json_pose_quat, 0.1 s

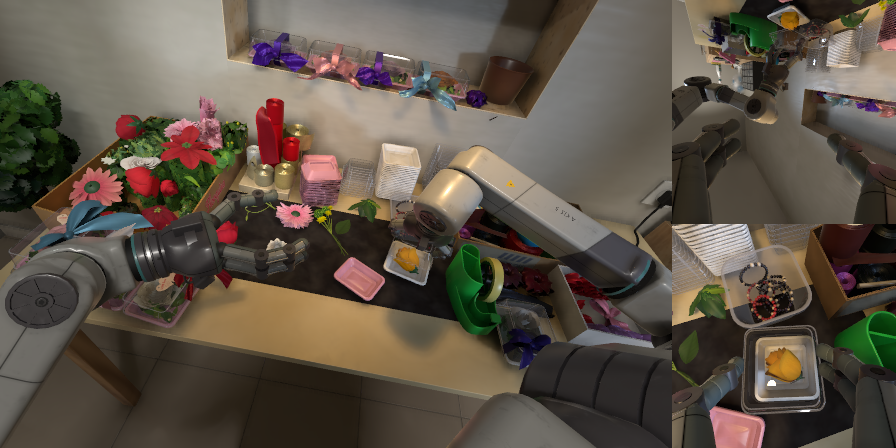R 401 -535 92, 25 -44 -86, -87 -50 0, 77, tips 0 -51 145, 12 42 147, -12 45 147. L 455 -220 262, -18 -98 1, 98 -18 0, 95, tips 0 57 145, 12 -55 147, -12 -56 147. Camera 189 -57 582, 50 -50 -71, -60 -79 14
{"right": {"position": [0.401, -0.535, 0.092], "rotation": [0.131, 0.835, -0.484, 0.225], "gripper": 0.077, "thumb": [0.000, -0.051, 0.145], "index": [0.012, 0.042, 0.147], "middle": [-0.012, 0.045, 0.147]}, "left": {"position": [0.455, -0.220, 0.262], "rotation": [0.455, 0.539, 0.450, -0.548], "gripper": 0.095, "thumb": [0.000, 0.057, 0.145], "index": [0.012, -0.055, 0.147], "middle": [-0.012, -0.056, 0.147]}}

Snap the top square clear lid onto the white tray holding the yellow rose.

{"right": {"position": [0.397, -0.535, 0.068], "rotation": [0.133, 0.832, -0.486, 0.232], "gripper": 0.062, "thumb": [0.000, -0.047, 0.146], "index": [0.012, 0.040, 0.147], "middle": [-0.012, 0.043, 0.147]}, "left": {"middle": [-0.012, -0.056, 0.146]}}
